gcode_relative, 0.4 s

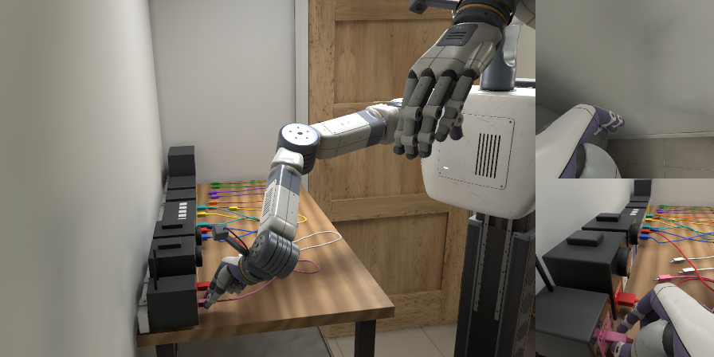R 680 -260 41, 50 -35 -79, -58 -82 0, 3, tips 14 34 125, 16 58 126, 6 45 62, -10 43 56, -22 42 51. L 600 171 433, 0 0 -100, -100 0 0, 96, tips 15 12 123, 21 -106 124, 4 -106 125, -13 -107 122, -28 -104 102. Base. Camera 1104 463 551, -61 -74 -29, -77 64 -2

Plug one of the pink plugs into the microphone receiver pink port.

T1 G91 G1 X-0.5 Y0.1 Z0.1 A0.0 B0.0 C0.0 S12.2
T1 M100 (thumb) 0.2 -7.6 -0.6
T1 M100 (index) -1.3 8.0 -0.5
T1 M100 (middle) 0.0 -2.5 6.2
T1 M100 (ring) 0.3 -2.0 4.4
T1 M100 (little) 0.0 -1.2 3.8
